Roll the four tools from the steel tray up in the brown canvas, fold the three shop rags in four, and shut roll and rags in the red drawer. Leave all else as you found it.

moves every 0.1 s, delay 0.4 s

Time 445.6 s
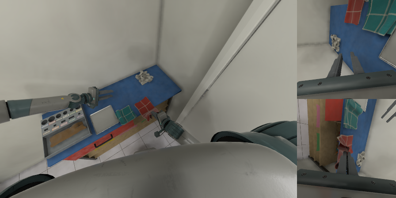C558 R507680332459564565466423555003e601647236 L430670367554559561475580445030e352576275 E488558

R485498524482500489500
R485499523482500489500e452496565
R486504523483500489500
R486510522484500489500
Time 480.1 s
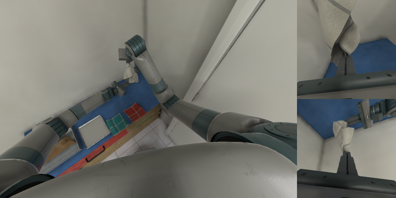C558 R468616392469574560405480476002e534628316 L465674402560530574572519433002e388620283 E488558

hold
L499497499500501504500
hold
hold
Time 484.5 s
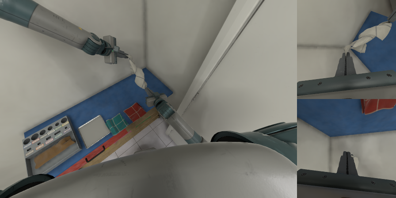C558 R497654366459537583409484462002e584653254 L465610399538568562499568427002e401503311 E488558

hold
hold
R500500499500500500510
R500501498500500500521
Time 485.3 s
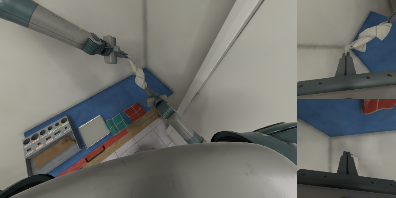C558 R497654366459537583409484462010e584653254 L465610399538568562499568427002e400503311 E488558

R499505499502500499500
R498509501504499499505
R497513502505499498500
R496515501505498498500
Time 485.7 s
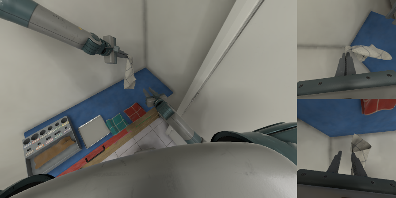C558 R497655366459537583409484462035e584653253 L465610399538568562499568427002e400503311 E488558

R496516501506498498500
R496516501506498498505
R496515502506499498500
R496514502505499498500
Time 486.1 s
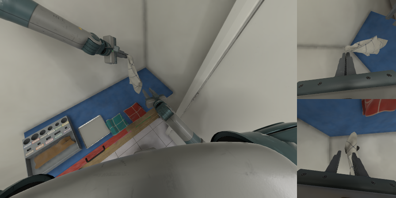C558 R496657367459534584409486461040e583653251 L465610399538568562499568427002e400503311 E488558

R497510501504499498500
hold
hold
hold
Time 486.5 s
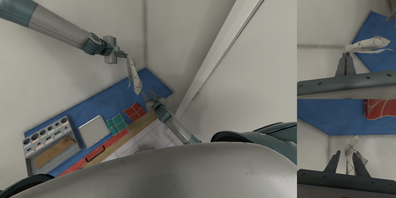C558 R495662367458530586409491459045e582654249 L465610399538568562499568427002e400503311 E488558

hold
hold
hold
hold
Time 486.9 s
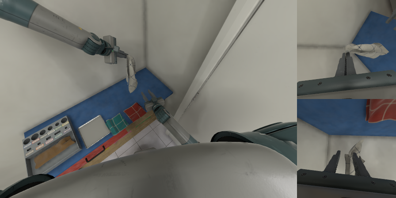C558 R494665368458528586410494458045e581654247 L465610399538568562499568427002e401503311 E488558

hold
hold
hold
hold
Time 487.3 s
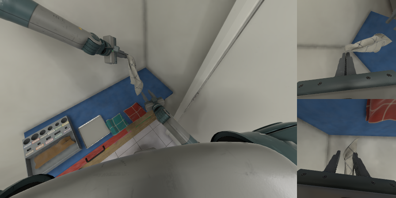C558 R494665368458528586410494458045e581654247 L465610399538568562499568427002e400503311 E488558

hold
hold
hold
hold
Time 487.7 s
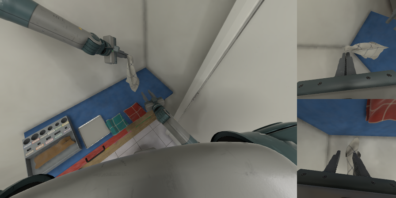C558 R494665368458528586410494458045e581654247 L465610399538568562499568427002e400503311 E488558

hold
hold
hold
hold
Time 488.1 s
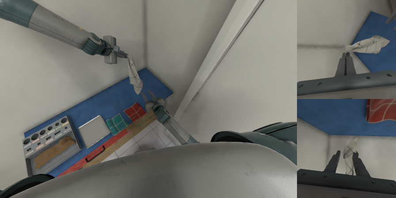C558 R494665368458528586410494458045e581654247 L465610399538568562499568427002e400503311 E488558

hold
hold
hold
hold
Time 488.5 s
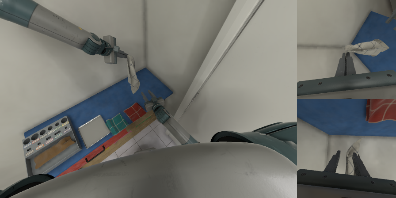C558 R494665368458528586410494458045e581654247 L465610399538568562499568427002e400503311 E488558

hold
hold
hold
hold
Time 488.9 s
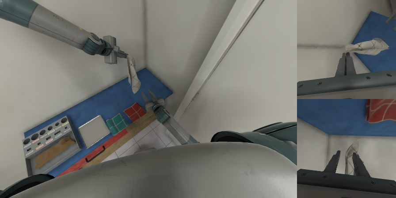C558 R494665368458528586410494458045e581654247 L465610399538568562499568427002e400503311 E488558

hold
hold
hold
hold
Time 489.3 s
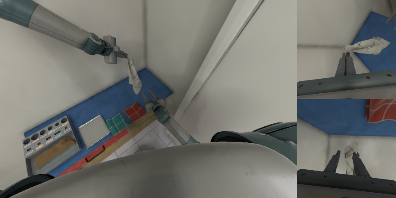C558 R494665368458528586410494458045e581654247 L465610399538568562499568427002e400503311 E488558

hold
hold
hold
hold
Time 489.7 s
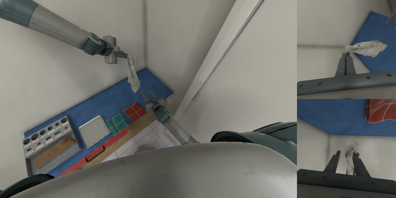C558 R494665368458528586410494458045e581654247 L465610399538568562499568427002e400503311 E488558

hold
hold
hold
R492493498501498500497
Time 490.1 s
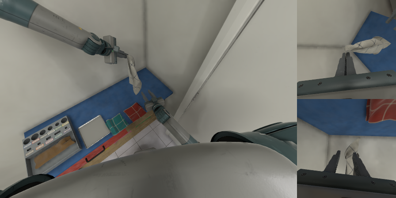C558 R494665368458528586410494458045e581654247 L465610399538568562499568427002e400503311 E488558

R483487497503496500500
R476481497504495499500e496500515
R473479497504495499496e495500517
R472478497505495499500
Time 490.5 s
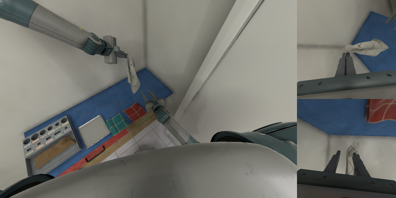C558 R494665368458528586410494458045e581654247 L465610399538568562499568427002e400503311 E488558

R472478497505494499500
R472478497505494499500
R474479497504494499500
R481485497
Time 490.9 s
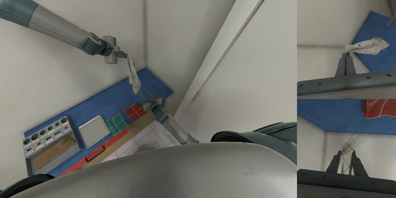C558 R489661367454526585411496454038e579654250 L465610399538568562499568427002e400503311 E488558

R489490498502497500497
R495495498501499500497
hold
hold
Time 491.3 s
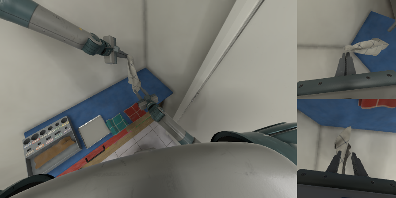C558 R480655367450522584414499448038e577654255 L465610399538568562499568427002e401503311 E488558

hold
hold
hold
hold
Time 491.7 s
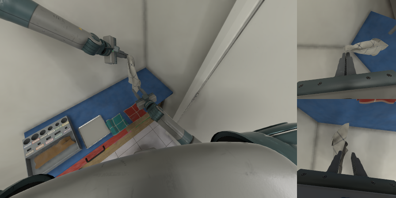C558 R477653366448521583415500447035e576654257 L465610399538568562499568427002e400503311 E488558

hold
hold
hold
hold
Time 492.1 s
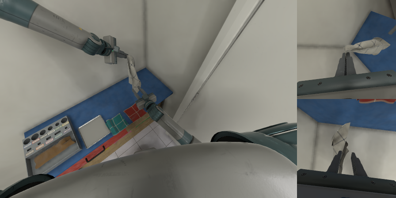C558 R477652366448521583415500447035e576654257 L465610399538568562499568427002e400503311 E488558

hold
hold
hold
hold
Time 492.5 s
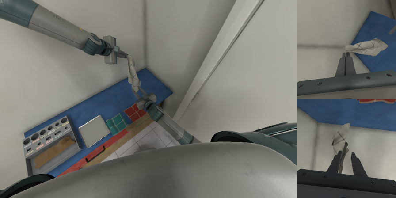C558 R477652366448521583415500447035e576654257 L465610399538568562499568427002e400503311 E488558

hold
hold
hold
hold
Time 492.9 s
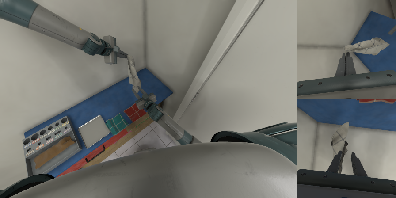C558 R477652366448521583415500447035e576654257 L465610399538568562499568427002e400503311 E488558

hold
hold
hold
hold
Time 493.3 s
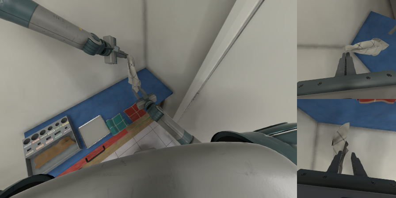C558 R477652366448521583415500447035e576654257 L465610399538568562499568427002e400503311 E488558

hold
hold
hold
hold
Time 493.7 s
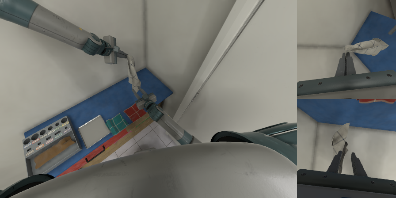C558 R477652366448521583415500447035e576654257 L465610399538568562499568427002e400503311 E488558

hold
hold
hold
hold
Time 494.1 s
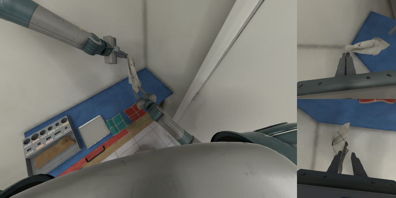C558 R477652366448521583415500447035e576654257 L465610399538568562499568427002e400503311 E488558

hold
hold
hold
hold
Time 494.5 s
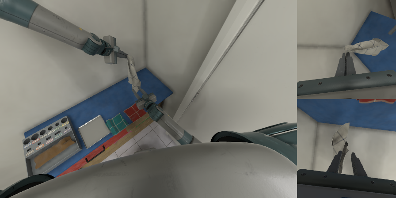C558 R477652366448521583415500447035e576654257 L465610399538568562499568427002e400503311 E488558

hold
hold
hold
hold
hold
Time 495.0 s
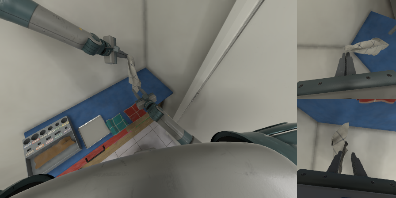C558 R477652366448521583415500447035e576654257 L465610399538568562499568427002e400503311 E488558

hold
R496500504
R492501509501502501500
R489502514501503501500
R487503516501504501497
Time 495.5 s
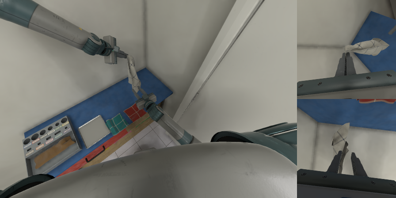C558 R477652366448521583415500447035e576654257 L465610399538568562499568427002e400503311 E488558

R487502516501504500500
R487502516501504500500
R487502515500504500500
R488502515500504500500
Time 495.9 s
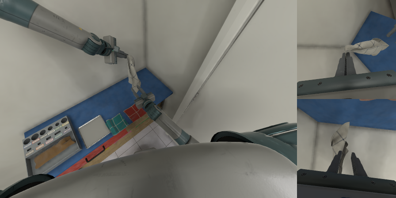C558 R475653369449520584414500448034e573655257 L465610399538568562499568427002e400503311 E488558

R491501511
R495500506
hold
hold
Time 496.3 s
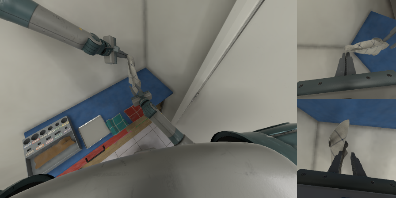C558 R471654375453519586412500452032e564656258 L465610399538568562499568427002e401503311 E488558

hold
R500499499500500500484
R500499499501501500468
hold
hold
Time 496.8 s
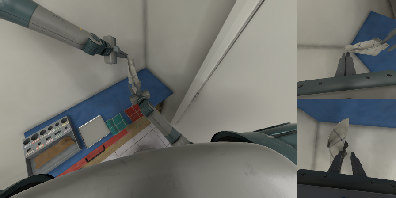C558 R469654377455519587411500454032e559656259 L466610399538568562499568427002e401503311 E488558

hold
hold
hold
hold
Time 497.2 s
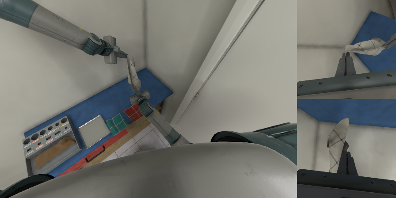C558 R469654377455519587411500454002e558656258 L465610399538568562499568427002e401503311 E488558

hold
hold
R501499499
hold
hold
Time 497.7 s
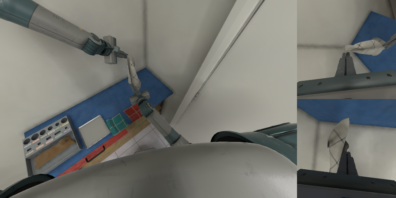C558 R469654377455519587411500454002e558656258 L465610399538568562499568427002e401503311 E488558

hold
hold
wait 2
R508496492499500501500 L501503497
R516492484499501502500 L502507496
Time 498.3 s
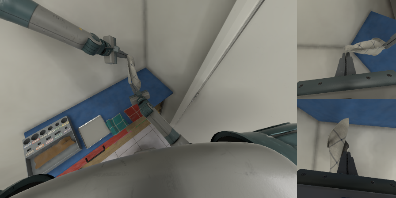C558 R469654377455519587411500454002e558656258 L466610399538568562499568427002e401503311 E488558

R523489478499501503500e522500484 L503510496
R526488475499501504500e523500480 L504511495
R527487475500501504500e524499479 L504512495
R527488475499501504500e523499478 L504512495
R526487475e522498477 L503513496
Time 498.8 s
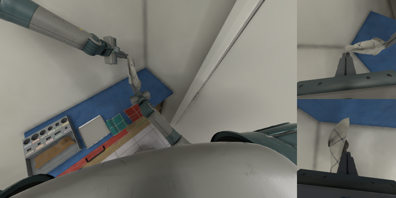C558 R471654375455519587411499455002e560656256 L466611399538568562499568426002e401504311 E488558

R526488475499502503500e521498477 L503512496
R526487475500502503500e521497476 L503512496
R526487475500502504500e521496476 L503512495501501500500
R525486476500502504500e519495476 L504515493
